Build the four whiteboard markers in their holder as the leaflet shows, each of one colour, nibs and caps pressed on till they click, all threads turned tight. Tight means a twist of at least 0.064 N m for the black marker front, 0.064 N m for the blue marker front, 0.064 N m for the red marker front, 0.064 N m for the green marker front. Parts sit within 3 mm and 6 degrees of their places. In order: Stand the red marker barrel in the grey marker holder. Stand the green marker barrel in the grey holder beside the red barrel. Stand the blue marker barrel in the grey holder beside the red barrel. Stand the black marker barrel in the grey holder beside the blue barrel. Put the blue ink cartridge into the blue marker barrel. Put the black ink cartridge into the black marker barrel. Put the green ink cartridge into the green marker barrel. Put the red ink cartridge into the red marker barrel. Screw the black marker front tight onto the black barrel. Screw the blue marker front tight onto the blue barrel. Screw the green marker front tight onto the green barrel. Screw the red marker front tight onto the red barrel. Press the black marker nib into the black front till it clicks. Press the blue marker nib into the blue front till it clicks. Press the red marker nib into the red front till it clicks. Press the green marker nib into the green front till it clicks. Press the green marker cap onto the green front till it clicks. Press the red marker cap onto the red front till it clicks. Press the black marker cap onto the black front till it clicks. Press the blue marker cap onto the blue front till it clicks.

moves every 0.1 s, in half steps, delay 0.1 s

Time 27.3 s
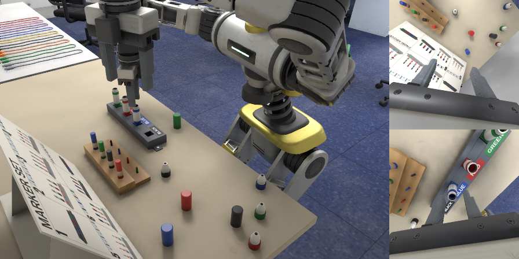C535 R454622465499600500510500599036e449570536 L472566379500600500593500462053e538530359

R466432573 L500500500500392500500e508480514
R463440580 L500500500500392500500
R463444580 L500500500500392500500
R471454566 L500500500500392500500e509478518
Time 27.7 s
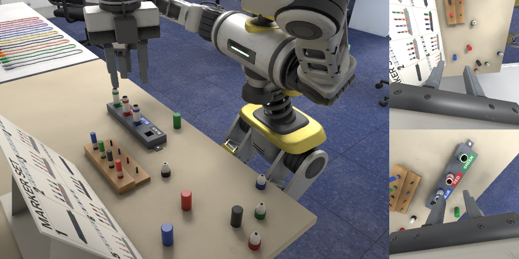C535 R447607481500600499510501599036e457568549 L472566380500600500590500543040e540526362

R477466549 L500500500500390500500
R488484527 L500500500500390500500
R496496508 L499500498500392500500e509478524
L499500498498392501500e506484521
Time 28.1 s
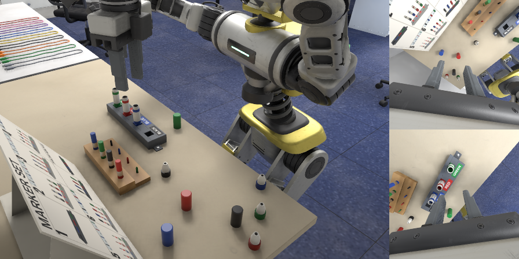C535 R443601490500600499510501599036e463569556 L472566380500600500529500596040e542522366

L500500500500390500500
L500500500500390500500e501498502
L500498500500392500500e498502494
L500500500500392500500e500500500
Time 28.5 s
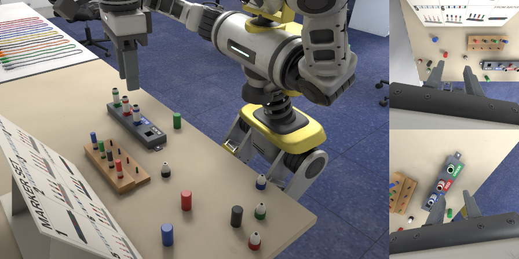C535 R443601490500600500510500599036e463569556 L472566380500600500448500586040e543519369

L500502500500392500500e500500500
L501500502500390500500e499502498
L505504496502396499500e502504493
L524520469504424499500e523516461
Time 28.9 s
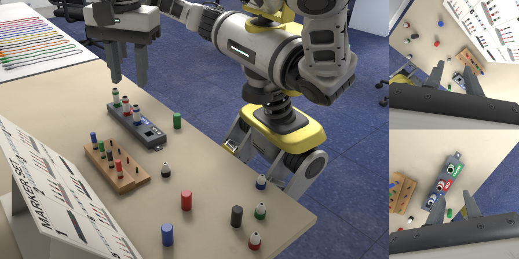C535 R443601490500600500510500599036e463569556 L472566380500600500404500529040e543520369

L544538440507454499500e549528436
L557546427511468501500e562540426
L560546430511472501500e567546430
L555546431510472503500e563554435
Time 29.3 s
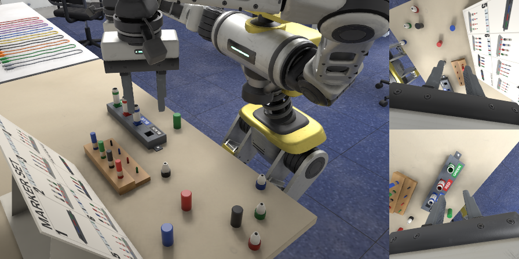C535 R443601490500600500510500599036e463569556 L482574367499600507401500483040e552525357

L549550426510470503500e559554446
L539554424510470503500e553556454
L531554423510470503500e542560459
L518558420510470503500e531562465
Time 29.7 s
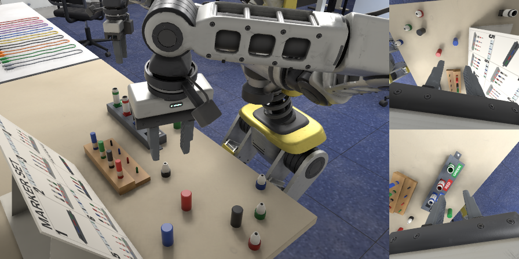C535 R443601490500600500510500599036e463569556 L492585351494599513408500461040e565537344

L506560417508470504500e519556472
L493560417507470505500
L481560421508470507500
L466560425508470507500
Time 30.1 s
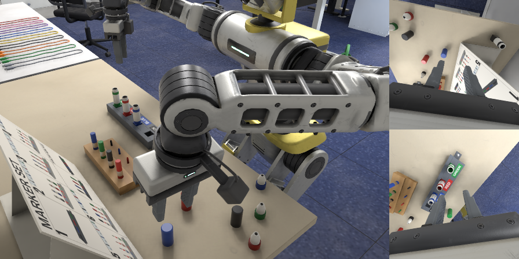C535 R443601490500600500510500599036e463569556 L492599332487597518419500441040e570549338

L453560427508470507500
L439556436506470508500
L429554442505470509500
L419550449505470509500
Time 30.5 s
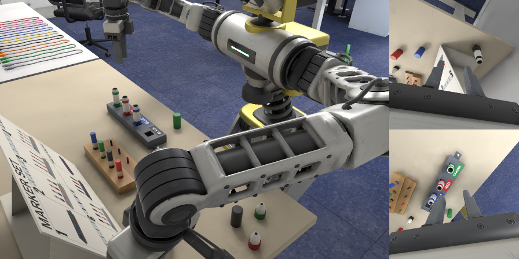C535 R443601490500600500510500599036e463569556 L481612317478595520435501424040e561556336

L418548457505470509500
L429542472503474508500
L448534485502480506500
L469518493499490506500
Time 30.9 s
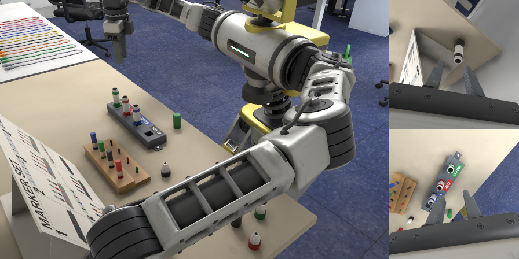C535 R443601490500600500510500599036e463569556 L466622309469593518452501412040e543564339

hold
hold
L498498501
hold
hold
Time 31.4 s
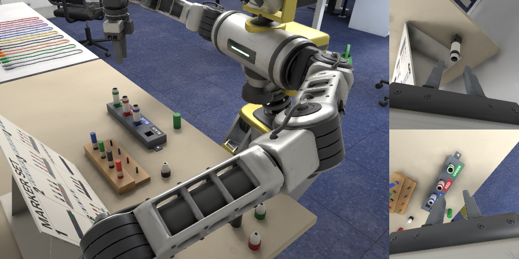C535 R443601490500600500510500599036e463569556 L463623308467593517455500411040e540566340

L498516504
L497534505
L500544503
L500544500
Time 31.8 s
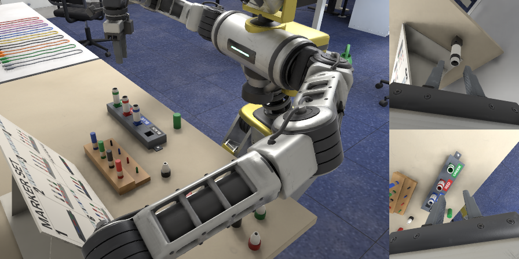C535 R443601490500600500510500599036e463569556 L463628309467593517455500411040e540568340

L500538500
L498530501
L500516500
L500504500
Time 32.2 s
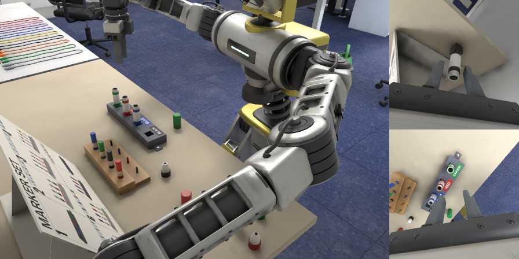C535 R443601490500600500510500599036e463569556 L463636309467593517455500411040e540572340

hold
L500500500500500500473
hold
hold
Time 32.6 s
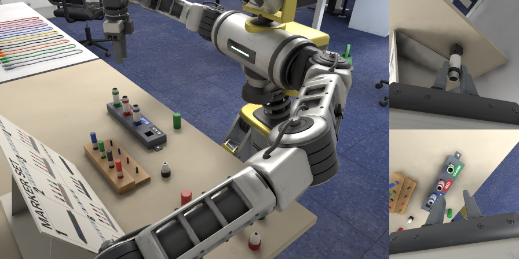C535 R443601490500600500510500599036e463569556 L463636309467593517455500411023e540572340

hold
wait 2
L504478502500502500490
L512454506500506500500
L539446520500516500500
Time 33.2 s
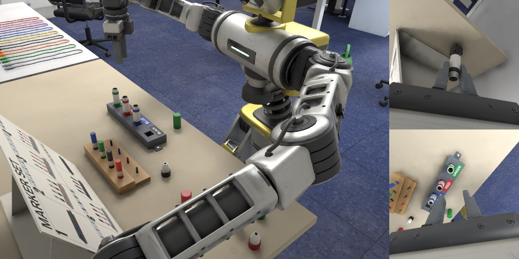C535 R443601490500600500510500599036e463569556 L463633309467593517453499412021e540571340

L566452539502522499500e584456477
L581462551503524500500e598462479
L581472561503526500500
L577480569502528499500
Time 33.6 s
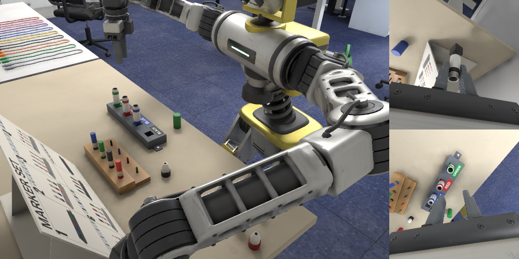C535 R443601490500600500510500599036e463569556 L475624316469593522442500419021e557562336

L572486573502528499500
L567488579502526499500
L563490583500526500500
L558490587500526500500
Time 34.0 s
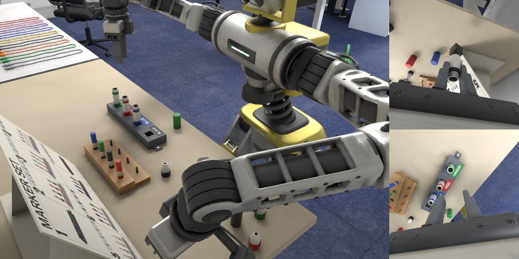C535 R443601490500600500510500599036e463569556 L493620335475593528425500434021e575562334

L552492592502526499500
L544494595502526499500e528500506
L538496597502526499500e519496505
L531496601502526499500e504498502
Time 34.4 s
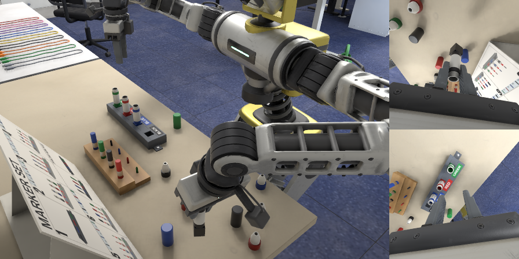C535 R443601490500600500510500599036e463569556 L504618355480593532414499450021e586564335

L523496601502526499500
L513498601500526500500
L505498603500526500500
L497498604502526499500
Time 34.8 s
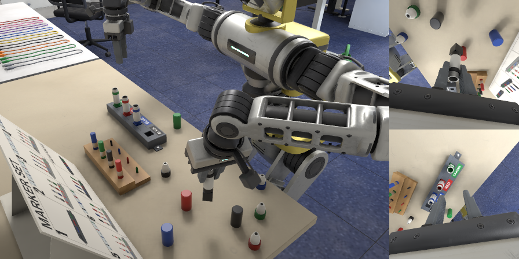C535 R443601490500600500510500599036e463569556 L508618374487593535406499465021e585562335

L491500601502526499500
L484500599503526500500e412456511
L477500600501524502500
L468500596501524502500
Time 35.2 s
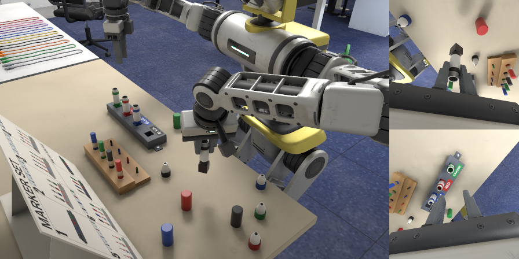C535 R443601490499600500510500599036e463569556 L506617399495593537401500487021e568554336

L462500594502524499500
L454502590500524500500
L448502589501524502500
L443502586501524502500
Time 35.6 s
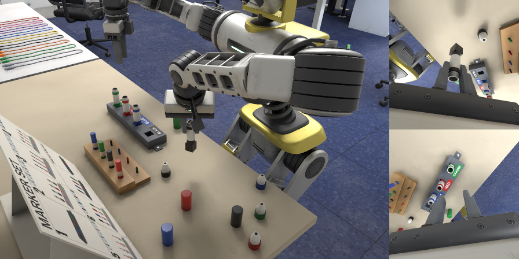C535 R443601490500600500510500599036e463569556 L497618420503593537400501506021e543547345

L436504581501524502500
L432506576503524500500
L429506571501524502500
L424508565501524502500
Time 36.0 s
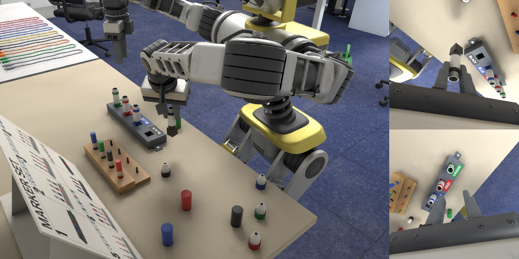C535 R443601490499600500510500599036e463569556 L484619437510593536403501524021e522549359

L422512559501524502500
L433518545501520502500
L453518527500514500500
L474512513
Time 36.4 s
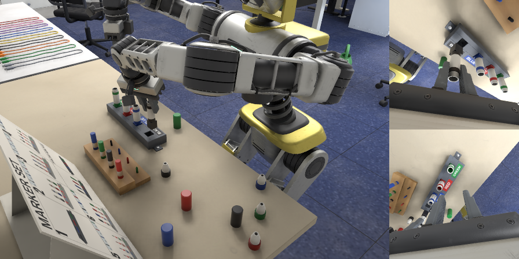C535 R443601490500600500510500599036e463569556 L469622449516593535408500540021e507556375

L491504505500502503500
hold
hold
L499508498
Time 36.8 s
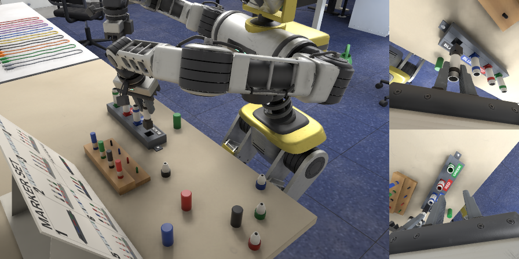C535 R443601490500600500510500599036e463569556 L467623450515593534409500542021e505558378

L499516498
L500518500
L500516500
L500516500
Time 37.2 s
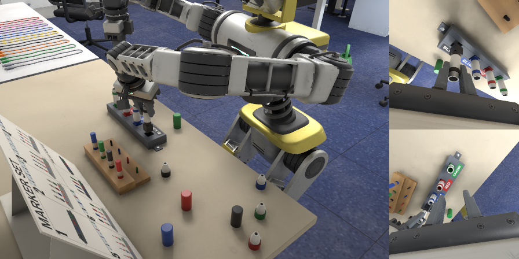C535 R443601490500600500510500599036e463569556 L467626450515593534409500542021e505559378

L499518498
L500520500
L500520500
L500526497500500500500
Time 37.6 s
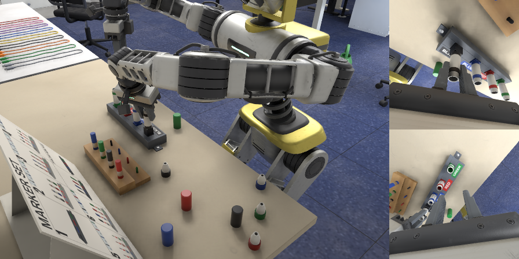C535 R443601490499600500510500599036e463569556 L467629450516593534409500542021e504561378

L499522498
L499512498
hold
hold
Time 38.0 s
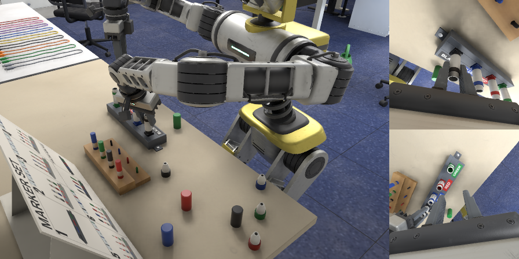C535 R443601490500600500510500599036e463569556 L467633450516592535409500542021e504564378

hold
L499500498500500500515
hold
hold
hold
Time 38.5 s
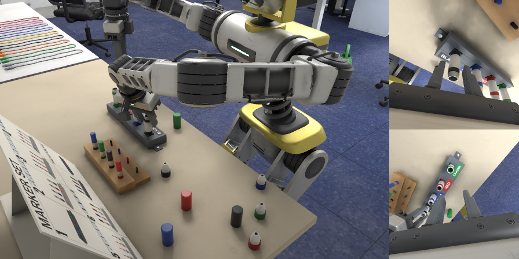C535 R443601490500600500510500599036e463569556 L467634449516592535409500542036e504564378

hold
hold
hold
hold
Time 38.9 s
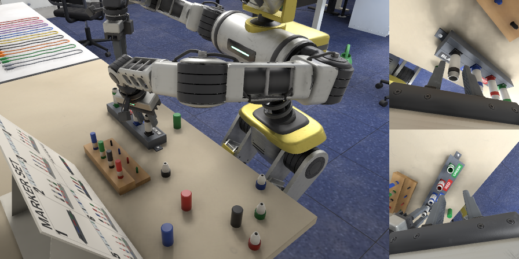C535 R443601490500600500510500599036e463569556 L467634449516592535409500542036e504564378

hold
L501500502
hold
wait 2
L500480500
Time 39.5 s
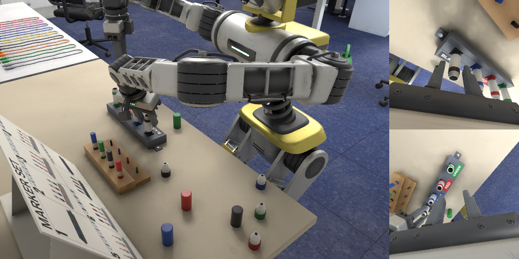C535 R443601490500600500510500599036e463569556 L467634450516592535409500542036e504564378

L500458500
L500438500
L500428500
L500436500
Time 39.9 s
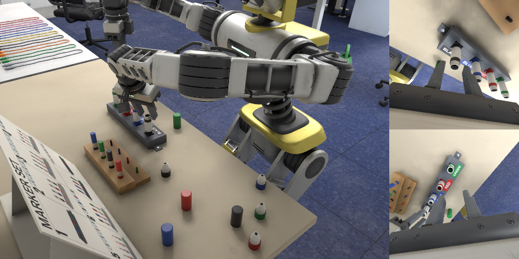C535 R443601490500600500510500599036e463569556 L467625450516592535409500542036e505560378

L500452500
L500474500
hold
hold
